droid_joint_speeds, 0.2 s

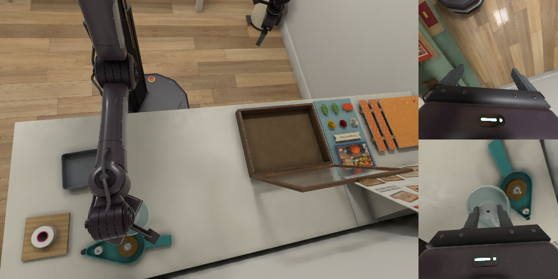R joints 6 12 66 83 -4 -96 121, 263 -637 97, 1 -1 -100, -5 -100 1, 41. L joints 6 1 10 84 -5 -90 -5, 481 287 48, 0 0 -100, 0 100 0, 110. Torso joints 871. Base. Camera 365 -578 777, 6 35 -94, 94 31 17

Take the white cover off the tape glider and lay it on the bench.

[-0.25, -0.51, -0.11, 0.56, 0.12, -0.01, 0.08, 0.72, 0.00, 0.00, -0.01, 0.00, 0.00, 0.00, 0.01, 0.00, 0.000, 0.000, 0.000, 0.00]
